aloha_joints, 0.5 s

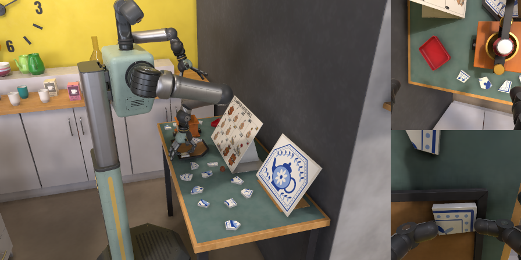R joints 75 3 -116 106 -65 -22 15, 308 35 25, -2 5 -100, -100 7 2, 37, tips 0 -28 130, 23 78 145, 0 27 131, -23 77 145. L joints 121 78 -112 119 -74 8 122, 493 358 324, 28 -21 -94, -93 16 -32, 126, tips 0 76 145, 23 -103 129, 0 -74 147, -23 -103 129. Torso joints 831. Base. Camera -192 -1390 903, 33 83 -44, 92 -38 -3
[2.118, 1.365, -1.954, 2.081, -1.288, 0.139, 2.122, 1.00, 0.000, 0.076, 0.145, 0.023, -0.103, 0.129, 0.000, -0.074, 0.147, -0.023, -0.103, 0.129, 1.302, 0.058, -2.027, 1.851, -1.133, -0.383, 0.255, 0.30, 0.000, -0.028, 0.130, 0.023, 0.078, 0.145, 0.000, 0.027, 0.131, -0.023, 0.077, 0.145, 0.831, 0.000, 0.000, 0.000]

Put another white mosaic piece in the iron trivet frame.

[2.118, 1.365, -1.954, 2.081, -1.287, 0.139, 2.122, 1.00, 0.000, 0.076, 0.145, 0.023, -0.103, 0.129, 0.000, -0.074, 0.147, -0.023, -0.103, 0.129, 1.296, 0.061, -2.032, 1.852, -1.128, -0.391, 0.252, 0.18, 0.000, -0.018, 0.126, 0.023, 0.078, 0.145, 0.000, 0.012, 0.126, -0.023, 0.078, 0.145, 0.831, 0.000, 0.000, 0.000]
